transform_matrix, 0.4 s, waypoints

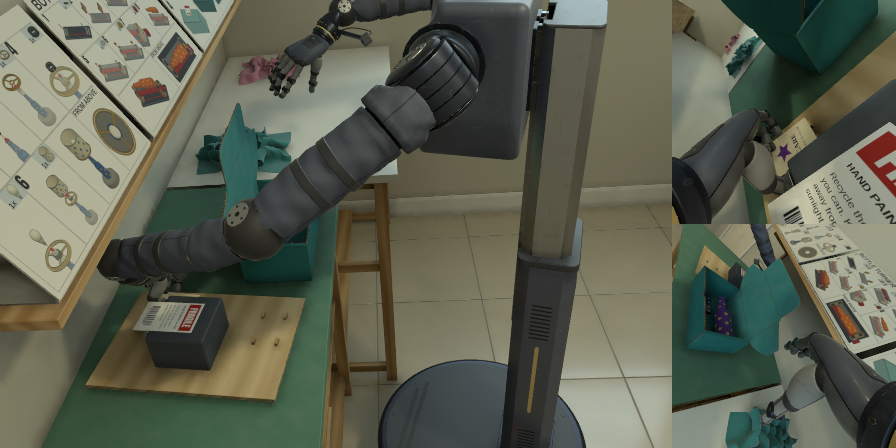R 516 -265 254, 36 18 -91, 29 91 30, 96, tips 15 -12 123, 21 106 124, 4 106 125, -13 107 122, -28 104 102. L 604 286 26, 9 1 -100, -11 99 0, 37, tips 15 -11 114, 15 -83 115, 6 -43 74, -10 -40 67, -21 -39 59. Base. Camera -121 1063 881, 32 -75 -58, -94 -33 -9
right matrix: -0.885 0.294 0.361 0.516 0.376 0.909 0.180 -0.265 -0.276 0.295 -0.915 0.254; gripper: 0.096; thumb: 0.015 -0.012 0.123; index: 0.021 0.106 0.124; middle: 0.004 0.106 0.125; ring: -0.013 0.107 0.122; little: -0.028 0.104 0.102
left matrix: -0.990 -0.108 0.086 0.604 -0.107 0.994 0.008 0.286 -0.087 -0.001 -0.996 0.026; gripper: 0.037; thumb: 0.015 -0.011 0.114; index: 0.015 -0.083 0.115; middle: 0.006 -0.043 0.074; ring: -0.010 -0.040 0.067; little: -0.021 -0.039 0.059
base: 0.000 0.000 0.000

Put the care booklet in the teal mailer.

right matrix: -0.885 0.294 0.361 0.516 0.376 0.909 0.180 -0.266 -0.276 0.295 -0.915 0.254
left matrix: -0.990 -0.108 0.087 0.604 -0.108 0.994 0.008 0.286 -0.087 -0.001 -0.996 0.023; gripper: 0.019; thumb: 0.016 -0.016 0.111; index: 0.016 -0.078 0.112; middle: 0.006 -0.043 0.073; ring: -0.010 -0.040 0.065; little: -0.021 -0.039 0.058
